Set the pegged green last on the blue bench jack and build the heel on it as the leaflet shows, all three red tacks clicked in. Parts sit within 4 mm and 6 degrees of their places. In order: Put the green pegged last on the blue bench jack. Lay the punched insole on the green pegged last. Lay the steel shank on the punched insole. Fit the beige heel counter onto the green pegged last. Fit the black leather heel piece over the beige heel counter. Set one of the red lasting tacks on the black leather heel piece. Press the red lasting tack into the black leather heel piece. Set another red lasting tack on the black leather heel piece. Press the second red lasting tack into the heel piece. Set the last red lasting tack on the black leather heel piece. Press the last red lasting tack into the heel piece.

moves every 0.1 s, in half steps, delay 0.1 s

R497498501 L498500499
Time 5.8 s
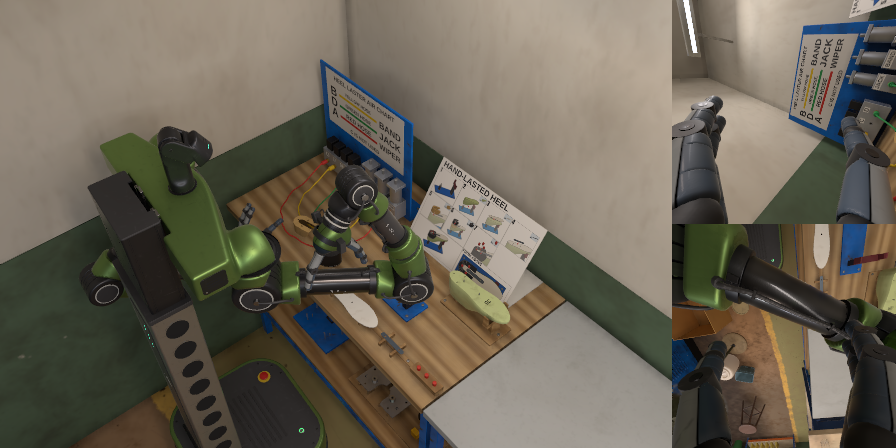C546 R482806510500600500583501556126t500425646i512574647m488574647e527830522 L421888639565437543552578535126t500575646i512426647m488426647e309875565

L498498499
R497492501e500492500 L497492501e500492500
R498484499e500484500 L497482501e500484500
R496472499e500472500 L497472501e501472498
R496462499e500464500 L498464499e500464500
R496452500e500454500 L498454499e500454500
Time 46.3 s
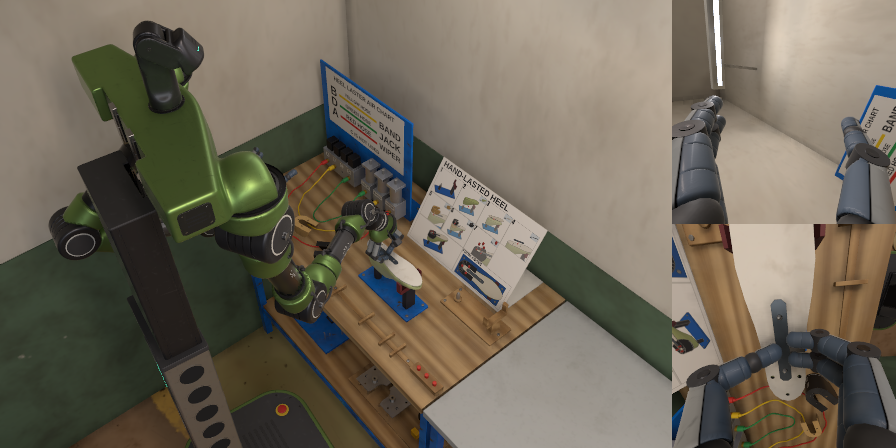C546 R515888591508600497421505439004t500489629i512511631m488511631e461824505 L442804603567437540554578532126t500575646i512426647m488426647e327791534

Rt500501499m500499499
Rt500499500i500501500m500501500
Rt500498500i500502500m500502500
Rt500496500i500504500m500504500
Rt500495500i500505500m500505500
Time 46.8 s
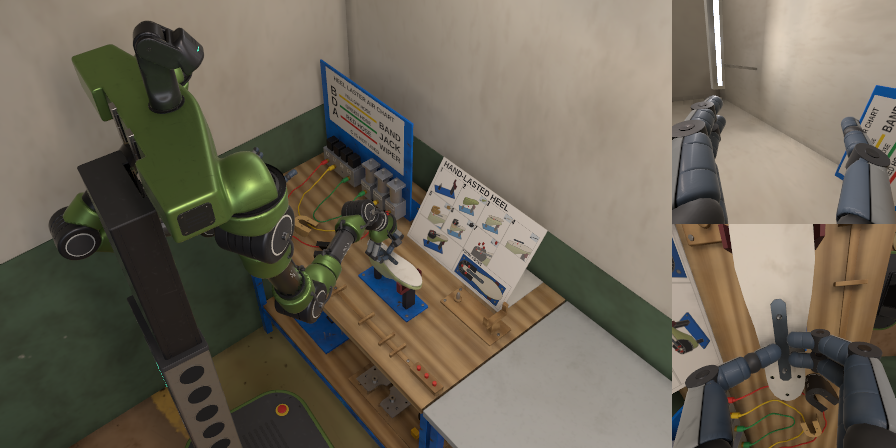C546 R515888591508600497421505439006t500488629i512512631m488512631e461824505 L442804603567437540554578532126t500575646i512426647m488426647e327791534

Rt500489500i500511500m500511500
Ri500509500
hold
Rm500505500
hold
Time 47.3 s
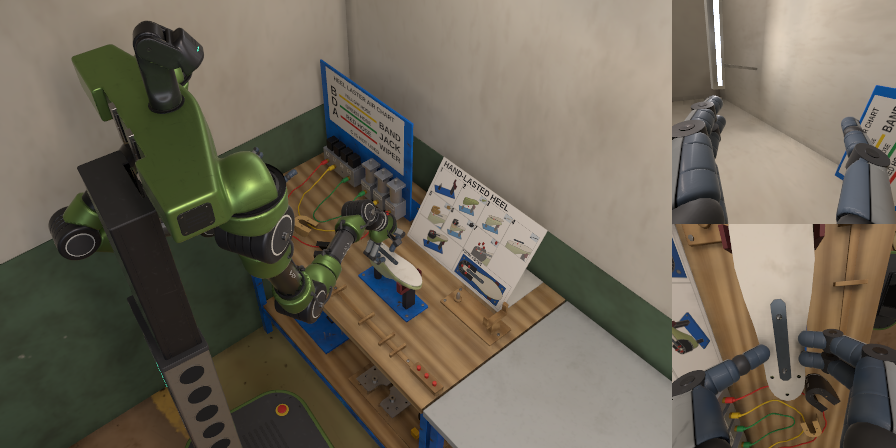C546 R515888591508600497421505439028t500477629i512522631m488522630e461824505 L442804603567437540554578532126t500575646i512426647m488426647e327791534

hold
Rm500502501
hold
Rm500501501
hold
R501500498
Rm500500501
hold
hold
R501500498m500500501
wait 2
R502478494m500500501
R504460484499504502500
R513458449502512505500m500499500
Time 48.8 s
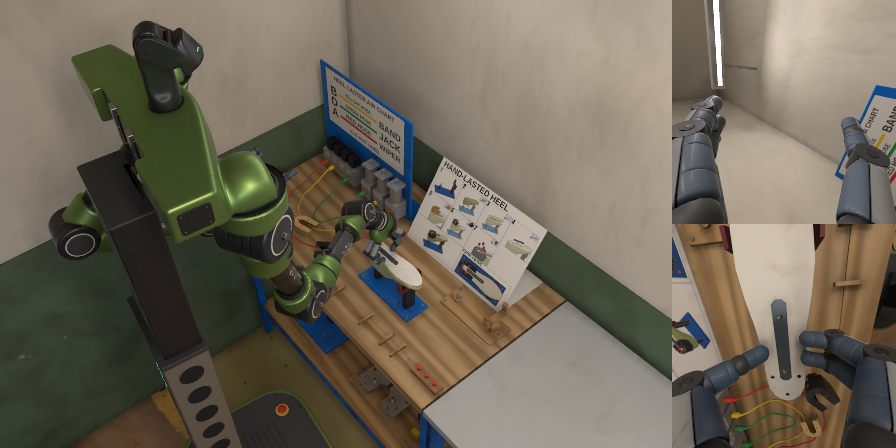C546 R516888591508600497421504439029t500477629i512523631m488524631e461824505 L442804603567437540554578532126t500575646i512426647m488426647e327791534

R523470408503520508500
R532488369506530511500
R537498347508538514500
R538506339509544516500
R539514337509546516500
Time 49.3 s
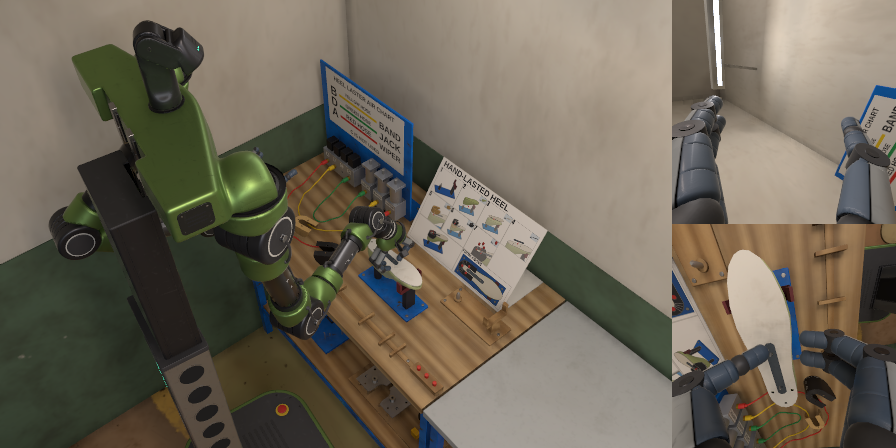C546 R520882575502600499413501451029t500477629i512523631m488523631e458827493 L442804603567437540554578532126t500575646i512426647m488426647e327791534

R538522339511548515500
R537530340512548513500
R536538342512548513500
R536544342513546511500
R535548351513542510500
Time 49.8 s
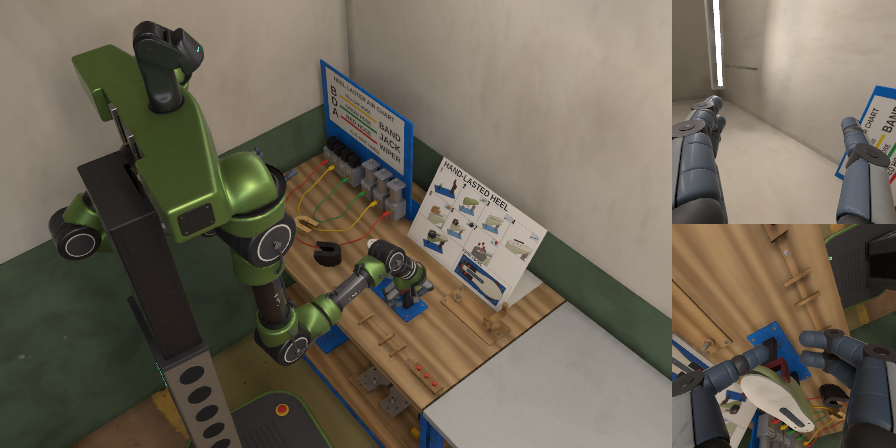C546 R527887544493599508402494480029t500477629i512523631m488523631e449829479 L442804603567437540554578532126t500575646i512426647m488426647e327791534

R532546360512538509500
R526540384509528506500
R520530411505520504500
R511520444
R507510472500506500500
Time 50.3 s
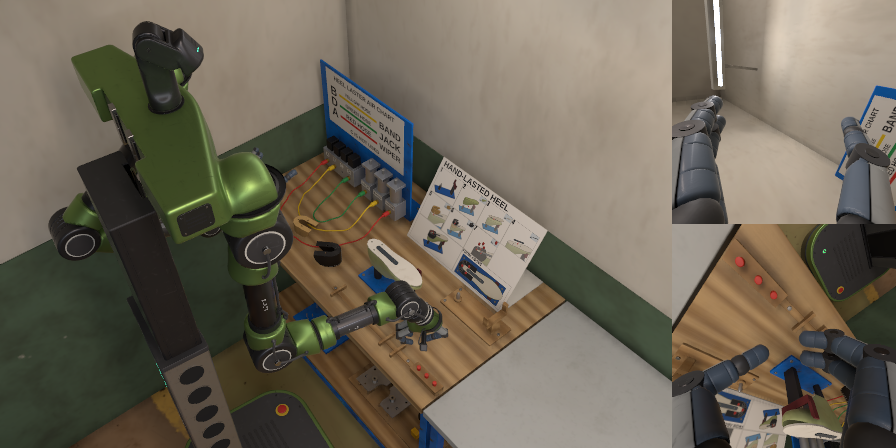C546 R533895518489598518401489503029t500477629i512523631m488523631e443828476 L442804603567437540554578532126t500575646i512426647m488426647e327791534

hold
hold
hold
hold
hold
hold
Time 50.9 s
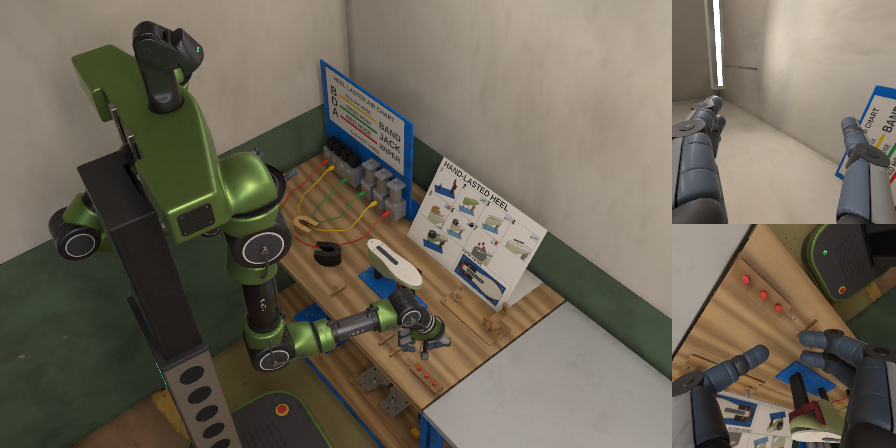C546 R534896515490598518401488506029t500477629i512523631m488523631e443828476 L442804603567437540554578532126t500575646i512426647m488426647e327791534

R499498502
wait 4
L502502501502500501500
L507508498505500504500
L514516497511500511500
L525526497519500518500
L534538496526500527500
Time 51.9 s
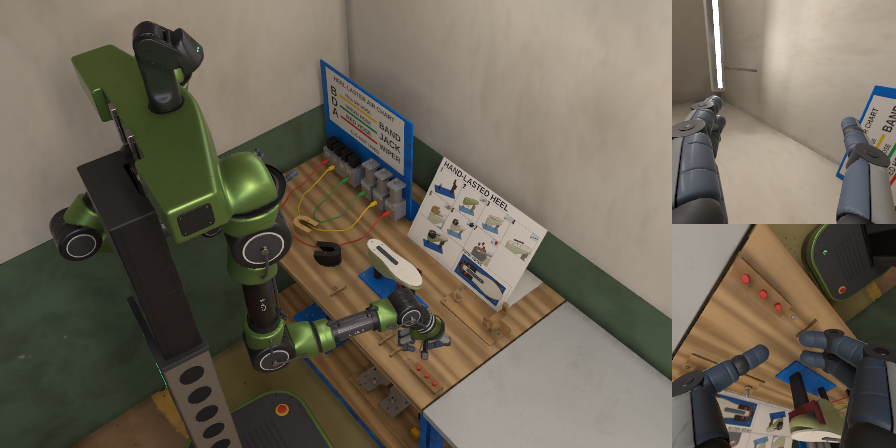C546 R534896515490598518401489506029t500477629i512523631m488523631e443828476 L442805603568438539552578534126t500575646i512426647m488426647e328791534

L545552496532500534500e525532508
L553566495540502541500e530536512
L562578496546502548500e535544516
L567594499551504557500e543548517
L572608503557506563500e548552519
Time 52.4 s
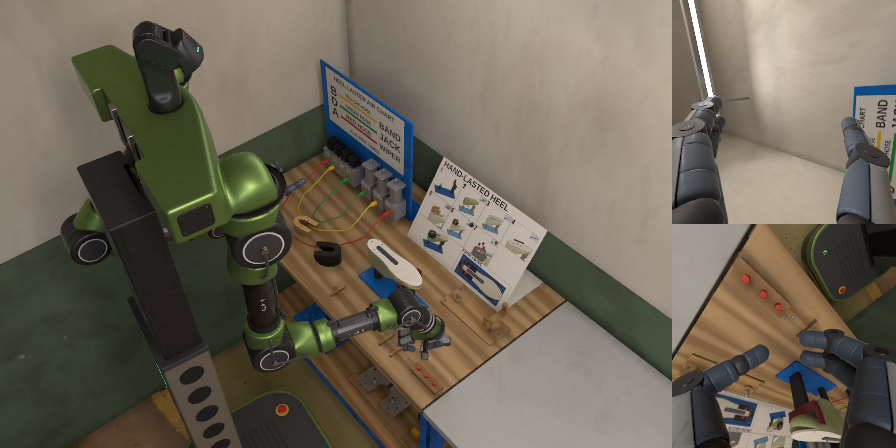C546 R534896515490598518401489506029t500477629i512523631m488523631e443828476 L451815602581448526535579551126t500575646i512426647m488426647e333797536

L572622507561508569500
L572634513565512575500
L567646522568514578500
L561654531568518583500
L550660541569522587500
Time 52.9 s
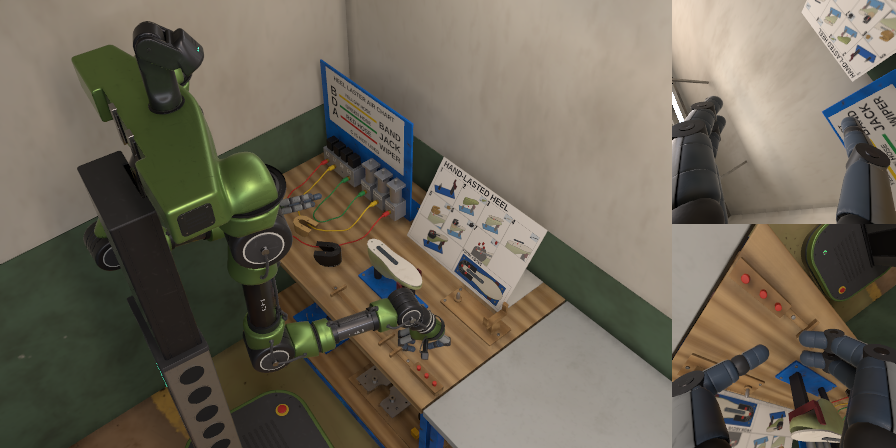C546 R534896515490598518401489506029t500477629i512523631m488523631e443828476 L466839603598483505506561579126t500575646i512426647m488426647e343808540

L538662551569526592500
L523658561568530594500
L507652569566532595500
L493642579561534595500
L479628586559536596500
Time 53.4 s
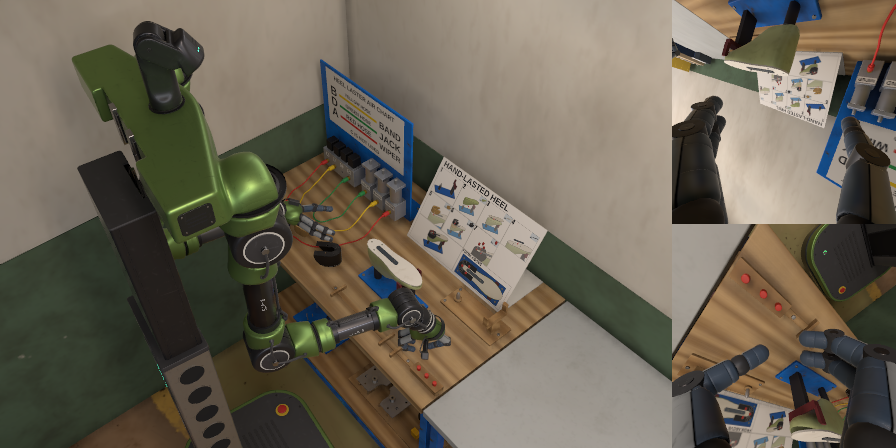C546 R534896515490598518401488506029t500477629i512523631m488523631e443828476 L473872612591541495497518598126t500575646i512426647m488426647e358819547

L468612593553536594500
L458594595550538593500
L453576598544538590500
L449556596539538586500
L446540593533536580500
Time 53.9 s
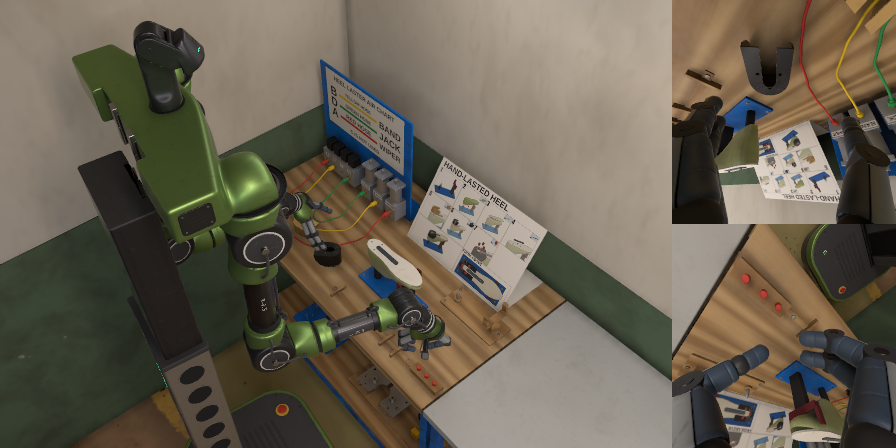C546 R534896515490598518401488506029t500477629i512523631m488523631e443828476 L467895630548587501521488597126t500575646i512426647m488426647e374826557

L448526587527534573500
L451514580523532567500
L457504571519530561500
L462496564516526553500
L468494554510522545500
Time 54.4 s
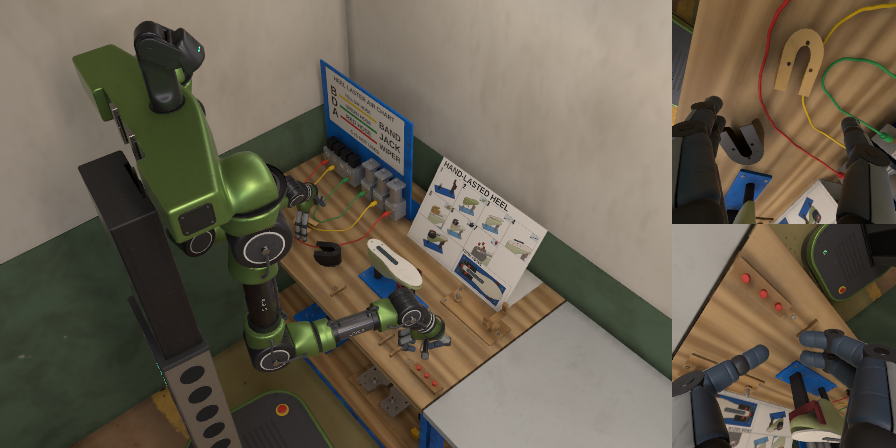C546 R534896515490598518401488506029t500477629i512523631m488523631e442828476 L457901647503599512549488586126t500575646i512426647m488426647e385828567

L474492544508518535500
L479492531507514526500
L486492520504510517500
hold
L496498505500502504500
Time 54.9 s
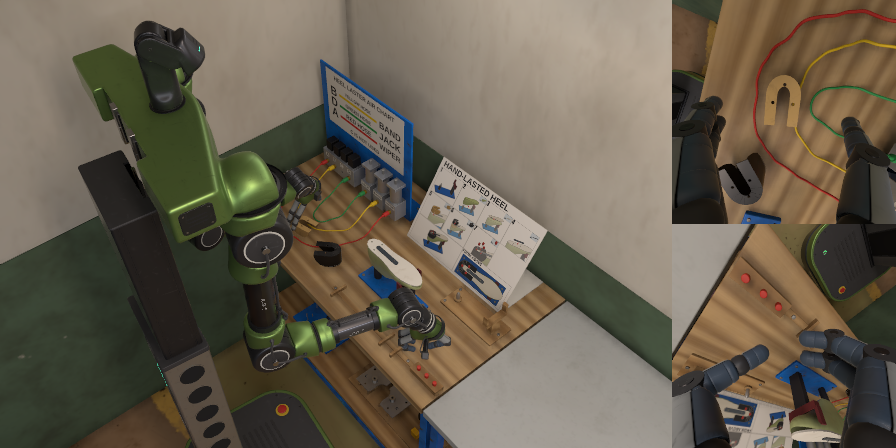C546 R534896515490598518401488506029t500477629i512523631m488523631e442828476 L451900655481596519561497579126t500575646i512426647m488426647e390829572

hold
hold
hold
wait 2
L497498497
L497496497
